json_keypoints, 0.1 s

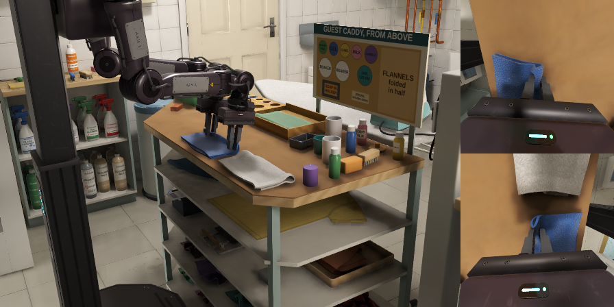R 415 -131 18, -18 0 -98, -98 1 18, 11. L 421 43 18, -18 0 -98, 98 -1 -18, 12. Base. Camera -287 -1435 528, 44 83 -34, 88 -48 -4
{"right": {"points": [436.6, -130.3, 135.8, 430.1, -130.7, 15.0, 399.5, -130.4, 20.7]}, "left": {"points": [442.8, 43.1, 135.7, 437.2, 43.3, 14.8, 405.3, 43.6, 20.6]}, "base": [0.0, 0.0, 0.000]}

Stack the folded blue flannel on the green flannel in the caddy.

{"right": {"points": [437.9, -130.4, 134.7, 425.7, -130.6, 14.6, 399.5, -130.4, 20.3]}, "left": {"points": [443.9, 43.8, 134.1, 431.6, 43.5, 14.0, 405.5, 43.7, 19.6]}, "base": [-0.1, 0.2, 0.000]}
